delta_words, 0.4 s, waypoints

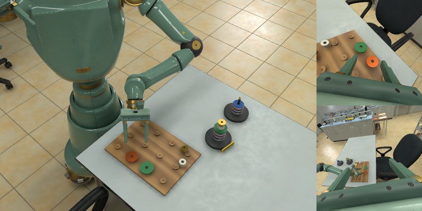R -394 525 738, 74 48 -46, -51 -4 -86, 110. L -85 1012 734, 2 66 -75, -100 -1 -3, 67. Base. Camera 1106, 0 74 67, 100 0 0

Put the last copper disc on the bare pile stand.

R right 0 tipaway 0 L left 18 down 1 near 10 cw 3 B500500500
